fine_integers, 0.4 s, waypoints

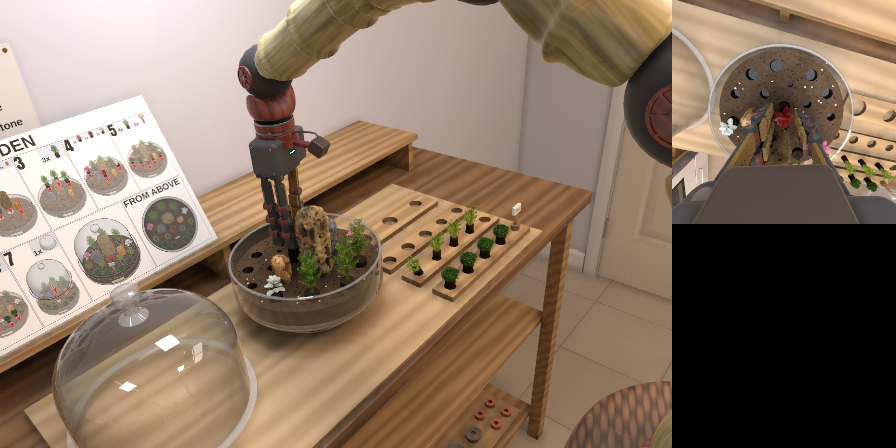R 657 -288 154, 0 1 -100, -7 -100 -1, 34. Camera 223 422 644, 38 -77 -51, -92 -39 -9
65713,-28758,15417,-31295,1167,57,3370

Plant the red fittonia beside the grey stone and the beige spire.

65705,-28862,13370,-31290,1147,29,2722
